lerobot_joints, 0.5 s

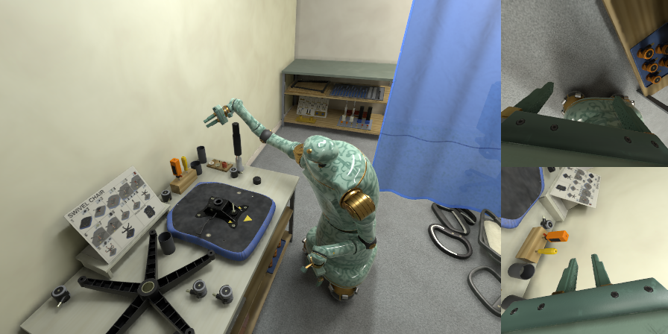R joints 104 73 -17 78 107 -90 -79, 664 -582 1046, 94 9 -34, 33 12 94, 27. L joints 3 -2 -2 130 53 -129 44, 365 195 428, -1 -15 -99, -8 -98 15, 110. Torso joints 19. Base. Camera 940 914 1745, -28 -78 -57, -93 37 -5
{"right_j1.pos": 103.8, "right_j2.pos": 73.2, "right_j3.pos": -16.7, "right_j4.pos": 77.9, "right_j5.pos": 107.3, "right_j6.pos": -89.7, "right_j7.pos": -79.1, "right_grip.pos": 24, "left_j1.pos": 2.5, "left_j2.pos": -1.7, "left_j3.pos": -2.1, "left_j4.pos": 129.7, "left_j5.pos": 52.9, "left_j6.pos": -129.0, "left_j7.pos": 44.2, "left_grip.pos": 100, "t1.pos": 19.2, "forward.pos": 0.0, "left.pos": 0.0, "turn_left.pos": 0.0}

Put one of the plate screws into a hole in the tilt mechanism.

{"right_j1.pos": 82.2, "right_j2.pos": 83.6, "right_j3.pos": -10.4, "right_j4.pos": 63.9, "right_j5.pos": 115.5, "right_j6.pos": -71.5, "right_j7.pos": -64.9, "right_grip.pos": 24, "left_j1.pos": 2.5, "left_j2.pos": -1.7, "left_j3.pos": -2.1, "left_j4.pos": 129.7, "left_j5.pos": 52.9, "left_j6.pos": -129.1, "left_j7.pos": 44.2, "left_grip.pos": 100, "t1.pos": 19.2, "forward.pos": 0.0, "left.pos": -0.1, "turn_left.pos": 0.0}
